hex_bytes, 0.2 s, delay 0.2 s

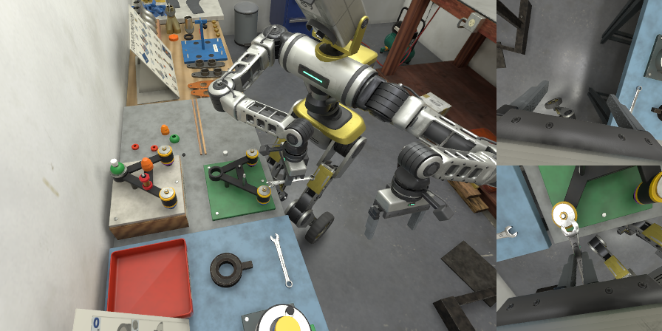R 148 724 534, -1 100 0, -19 0 98, 12. L 374 628 318, 6 97 -25, -97 0 -23, 110. Base. Camera 836, 3 78 63, 100 -3 0

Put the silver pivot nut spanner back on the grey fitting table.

9BC99B7EA7F47FA965FFF800800800800800800000800800800
